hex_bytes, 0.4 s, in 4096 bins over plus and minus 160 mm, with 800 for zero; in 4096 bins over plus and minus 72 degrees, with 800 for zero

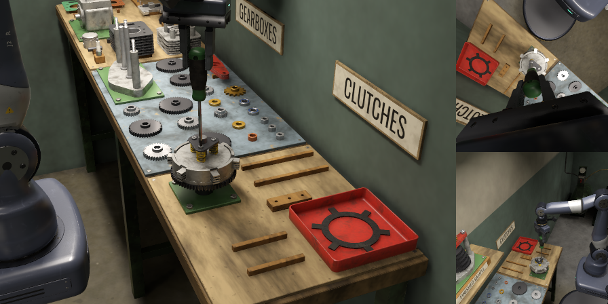R -54 408 1016, -1 100 -1, -98 -1 22, 31. Base. Camera 715, 0 51 86, 100 0 0

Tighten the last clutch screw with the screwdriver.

8067F97A17F7803731CE7800800800
